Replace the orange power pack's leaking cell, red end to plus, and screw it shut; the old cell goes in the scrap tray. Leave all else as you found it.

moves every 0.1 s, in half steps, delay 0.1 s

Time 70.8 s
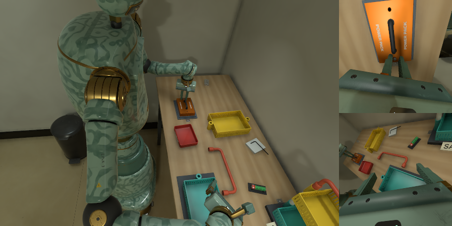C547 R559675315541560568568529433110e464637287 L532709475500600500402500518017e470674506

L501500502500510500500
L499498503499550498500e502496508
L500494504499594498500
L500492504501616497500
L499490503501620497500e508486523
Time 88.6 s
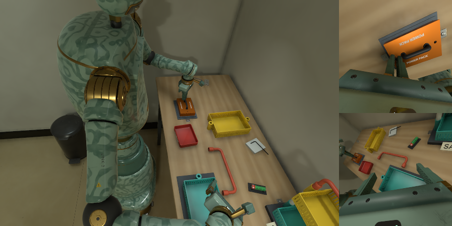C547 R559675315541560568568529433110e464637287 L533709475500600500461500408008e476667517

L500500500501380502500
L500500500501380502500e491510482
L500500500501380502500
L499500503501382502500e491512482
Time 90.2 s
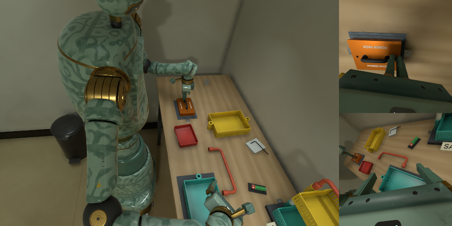C547 R559676315541560568568529433110e464637287 L533709475500600500495500600007e470674506

L500498500501380502500
L498498501499380503500
L498498501499386503500e491510476
L500496500501428502500
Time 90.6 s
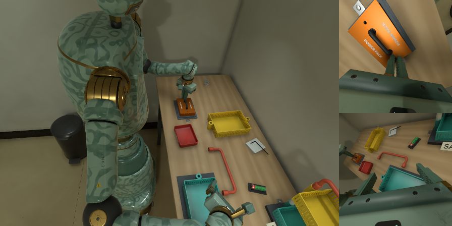C547 R559675315541560568568529433110e464637287 L533709475500600500419500559007e470674505

L500492500
hold
hold
hold
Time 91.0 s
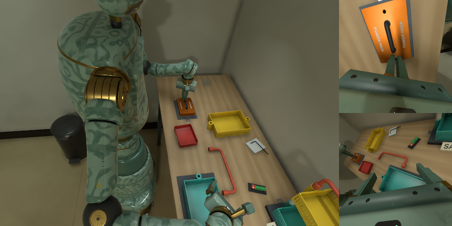C547 R559675315541560568568529433110e464637287 L533708475500600500405500530007e470675503

hold
hold
L506478508500494500500e516488525
L515458522500488500500e535470554
L537468549500486500500e542458571
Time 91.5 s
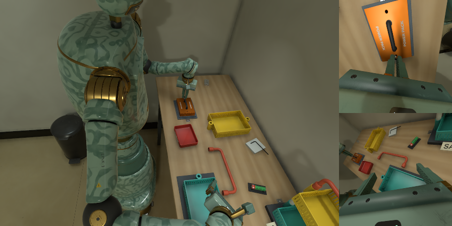C547 R559675315541560568568529433110e464637287 L534705476500600500404500528007e472674505

L555488574498482501500e541454567
L565498586497480499500e532466544
L566498588499480498500e529478519
L565498586501480497500e531484505
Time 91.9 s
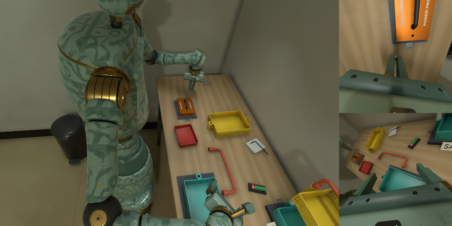C547 R559676315541560568568529433110e464637287 L546702492499600499401499515007e480665517

L565498586502480499500e535484499
L564500585502482499500
L564502585501482497500
L564500585501480497500
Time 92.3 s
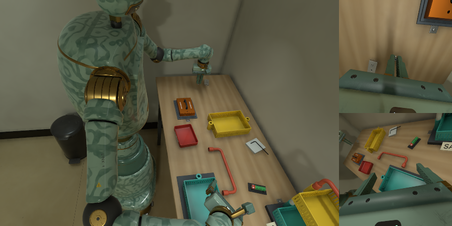C547 R559675315541560568568529433110e464637287 L560702511499600500400499500007e488661518

L564500585502480499500
L564500585502482499500
L562504579502482499500
L541522554502484499500
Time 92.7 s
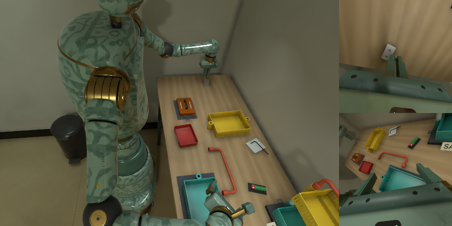C547 R559675315541560568568529433110e464637287 L574702529499600499401499485007e501652518

L518538525504488498500
L505530506
hold
hold
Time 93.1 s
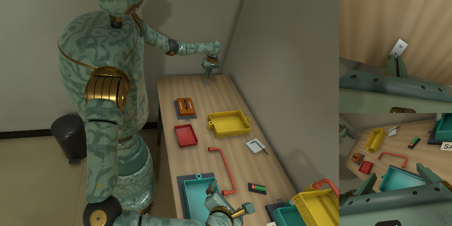C547 R559675315541560568568529433110e464637287 L578708535500600500403500478007e508647516

L497500499500500500500
hold
hold
L500500500
hold
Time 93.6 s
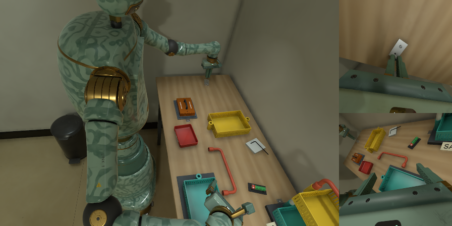C547 R559675315541560568568529433110e464637287 L578708535500600500403500478007e508647516

hold
L500510500
L500520500
L501522502
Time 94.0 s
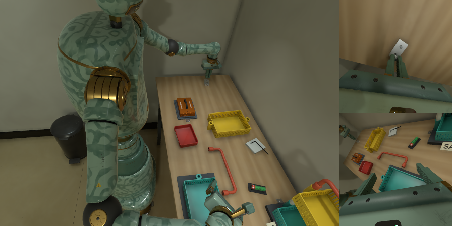C547 R559675315541560568568529433110e464637287 L578710535500600500403500478007e509647516

L501516502
L501508497
hold
L497500499
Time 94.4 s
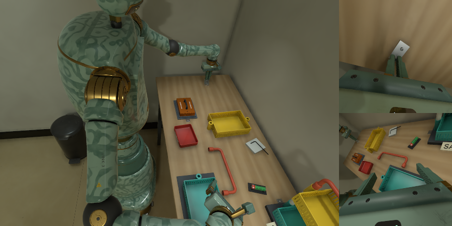C547 R559675315541560568568529433110e464637287 L578713534500600500403500478007e510646514

L496500502
L499500503
L501500502
L503500501
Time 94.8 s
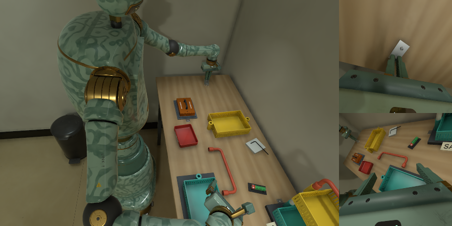C547 R559675315541560568568529433110e464637287 L578713535500600500403500478007e509647515

L502500499
L499502498
L497504499
hold
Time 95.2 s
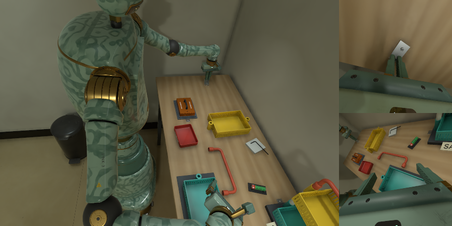C547 R559675315541560568568529433110e464637287 L578713535500600500403500478007e510646514

hold
hold
L500506500
L500510500
hold
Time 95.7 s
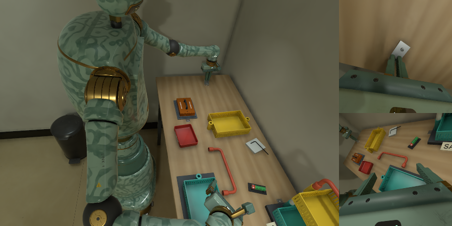C547 R559675315541560568568529433110e464637287 L578714535500600500403500478007e510646514

L498504501
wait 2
L498504501500500500510
L498504501500500500506
hold
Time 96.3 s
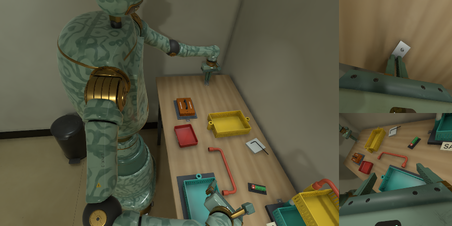C547 R559675315541560568568529433110e464637287 L578714535500600500402500478007e510646514

hold
L497486493498502501500
L495464480493506503500
L492438469488510503500
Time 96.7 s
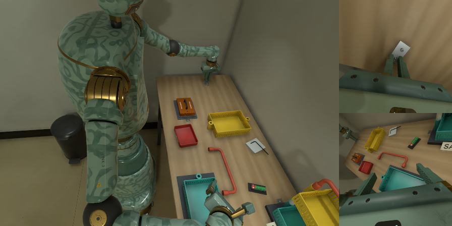C547 R559675315541560568568529433110e464637287 L578714534500600500402500478013e510647514

L489418459485514505500
L485414445483516506500
L483420431481518507500
L480438416481518507500e497508495
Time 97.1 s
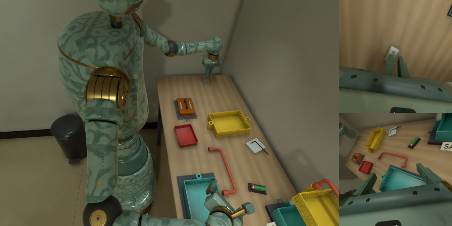C547 R559675315541560568568529433110e464637287 L576699525496599490401495488013e508649515

L477462405483516506500e491504509
L475480397480516505500e487498519
L474490393480516505500e491494518
L474496393480516505500e494496512
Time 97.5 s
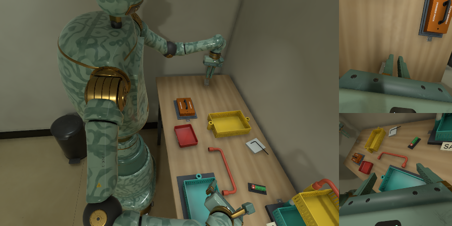C547 R559675315541560568568529433110e464637287 L571690505491597478400491501013e505650516

L474498393479516503500e498500501
L475496392478516504500e500510487
L474496390477516502500e502520472
L474496390479516501500e502524466
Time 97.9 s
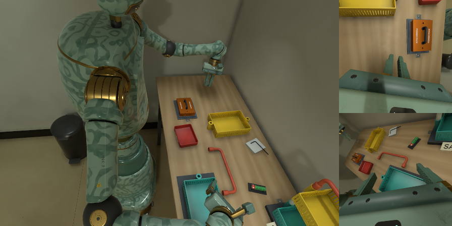C547 R559675315541560568568529433110e464637287 L566690482485593466402490515013e505650516

L474496390479516501500e501524460
L474496395479514501500e502524457
L474496395479514499500e500526453
L474496395479514499500e500526449
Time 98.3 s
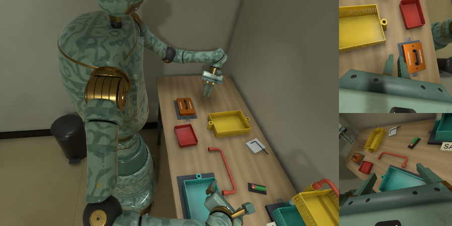C547 R559675315541560568568529433110e464637287 L561689459480587454404492527013e505655508

L474496395479514499500e499524443
L479496408481512498500e497520448
L482496429484510499500e497516457
L487498455488506499500
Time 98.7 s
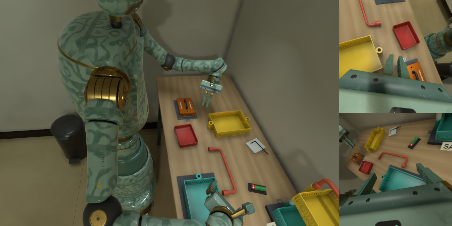C547 R559675315541560568568529433110e464637287 L556689437475580445408498538013e505660496

L495498480
hold
hold
hold
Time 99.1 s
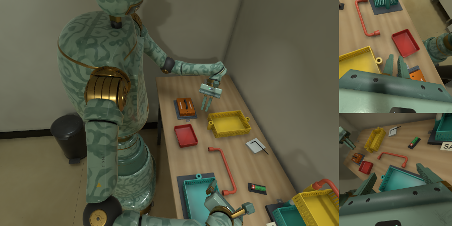C547 R559675315541560568568529433110e464637287 L554688431474577441409500541013e505662493

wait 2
R502498504
R506494508502500495500
R513490514504500489500e501504502
R521484521506502484500e501504502
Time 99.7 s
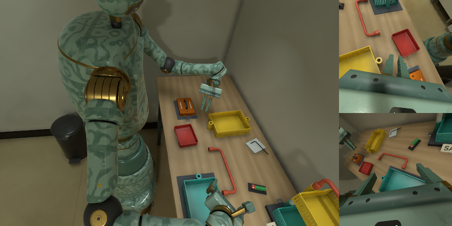C547 R560675316543559569569528433110e464637287 L554688431474577441409500541013e505662493

R530476530508504479500e502506504
R535470536510504475500e503510505
R540462538513506472500e503512507
R544454541515510466500e504514509
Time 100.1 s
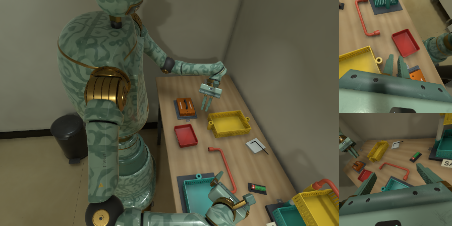C547 R567670323553546571571521433110e465638288 L554688431474577441409500541013e505662493

R547448542517514465500e502516510
R548444539519518466500e505518511
R549440534520522468500e506520513
R548436530523528469500e506520513
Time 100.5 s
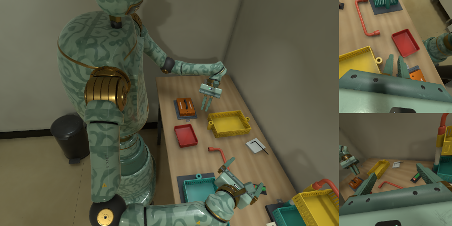C547 R577658331570522568567513427110e466641290 L554688431474577441409500541013e505662493

R545440525525532473500e507522514
R541448516524536480500e508522516
R536458510525538488500e509522518
R529472504524540495500
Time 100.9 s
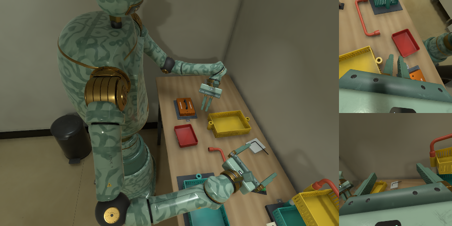C547 R587646336586498551551516415110e468646293 L554688431474577441409500541013e505662493

R523488502521540503500e509524520
R517506503519540513500e512524521
R509528509516536524500e514522520
R497542517512532530500e514520520
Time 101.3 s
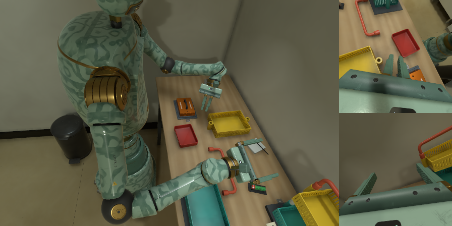C547 R592646337597497523523532408110e470650297 L554688431474577441409500541013e505662493

R486554522508526536500e514518520
R475564532502520541500e514518520
R464568541497512546500e516516519
R452570549492506548500e515514517
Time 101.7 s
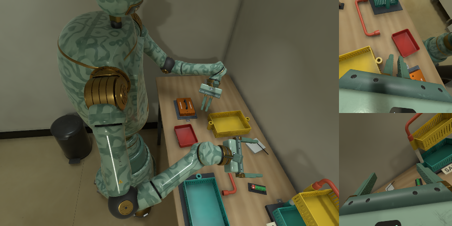C547 R588658343597524506497539408110e473655301 L554688431474577441409500541013e505662493

R443566552487498548500e515512517
R436558552484492545500e515512517
R432552552483488543500e513512518
R432544548481484540500e512510516
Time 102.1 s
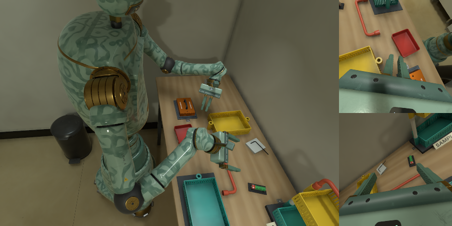C547 R576672355583555505488527404110e476658305 L554688431474577441409500541013e505662493

R434532542481480535500e513508514
R438526536481478531500e512506512
R443520529483478526500e510506513
R451514523483480521500e510506511
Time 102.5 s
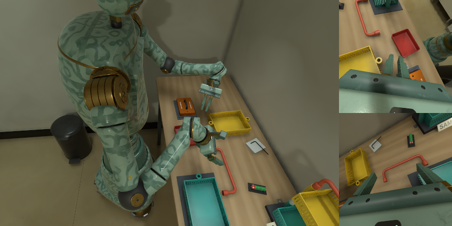C547 R562679364566575507498511401110e478660309 L554688431474577441409500541013e505662493

R460510519486482518500e510504511
R469506515489486514500e507502510
R476504509492488511500e505502506
R483502506494492505500
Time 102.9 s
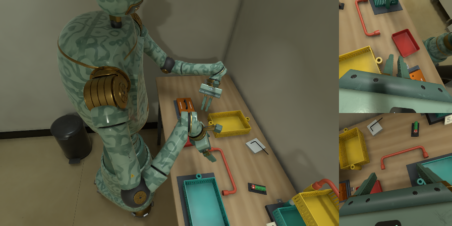C547 R553681368556583507509502400110e480661311 L554688431474577441409500541013e505662493

hold
hold
hold
B500499503
B500497513
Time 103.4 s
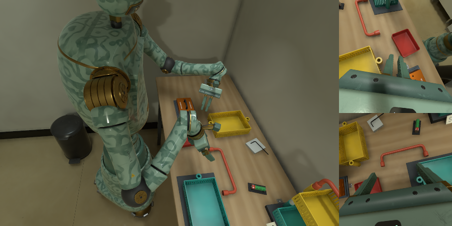C547 R552682368554584506512500401110e480661311 L554688431474577441409500541013e505662493

B499494527
B499490541
B499487554
B499485562
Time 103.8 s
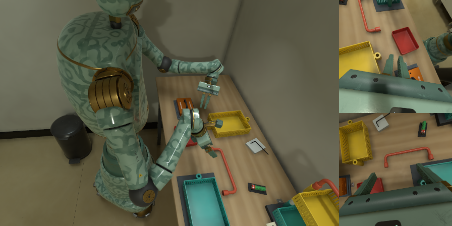C547 R555681374554584510519500402110e488661312 L553688436479577440406500534013e499662494

B499484569
B499483574
B499482573
B499482572
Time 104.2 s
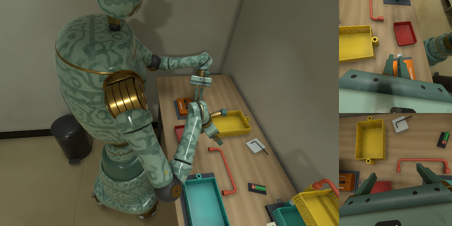C547 R562682390551584521538500408110e508661316 L546688451491577436401500514013e482662497

B499484566
B499487558
B499489547
B499492536
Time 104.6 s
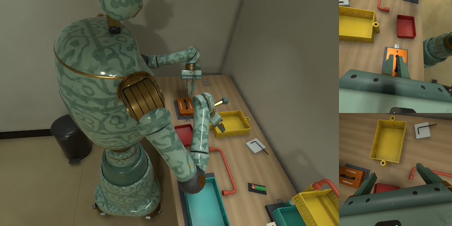C547 R565682407545584531556500417110e527661323 L538688463504577436400500494013e465662496

B500495522
hold
hold
hold
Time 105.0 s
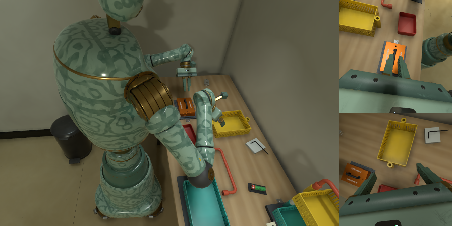C547 R565682413543584534562500422110e534661327 L534688468509577436401500486013e459662495

hold
L497516499500500500510
L497532499500500500519
L497538499
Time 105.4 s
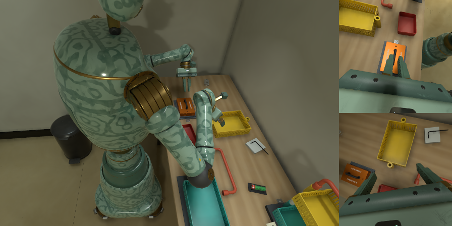C547 R565681413543584534562500421110e533661327 L534690468509577436401500487014e459662494

L497532499
L497518499
L500506500500500500500
L500500500
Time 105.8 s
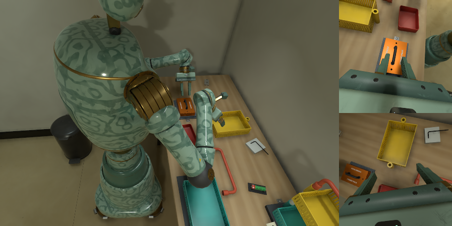C547 R565682413543584534562500421110e533661327 L533696468508577436401500487032e458664492

hold
hold
hold
L499516489
L501534479e501514471
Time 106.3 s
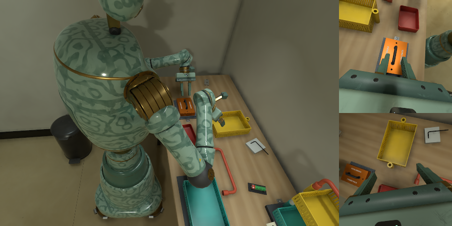C547 R565682413543584534562500421110e533661327 L533697467509577436401500487032e458664492

L503542474
L503540474
L503532479
L501522484
